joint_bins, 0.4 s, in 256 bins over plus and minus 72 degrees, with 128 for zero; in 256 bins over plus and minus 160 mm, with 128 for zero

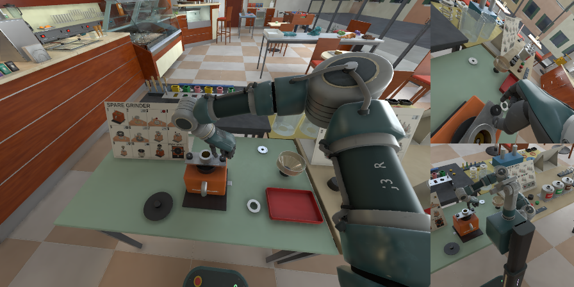R joints 109 6 -112 94 98 -105 162, 482 13 216, -1 0 -100, 17 -99 0, 22, tips 15 21 125, 15 72 126, 6 43 74, -10 40 66, -22 39 60. Torso joints 693. Base. Head 6 46. Camera 134 7 635, 69 7 -72, 10 -99 0

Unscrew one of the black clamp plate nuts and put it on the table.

130 126 123 128 130 133 128 58 128 128 128 128 128 128 128 128 128 128 128 128 128 128 128 129 128 128 128 128 128
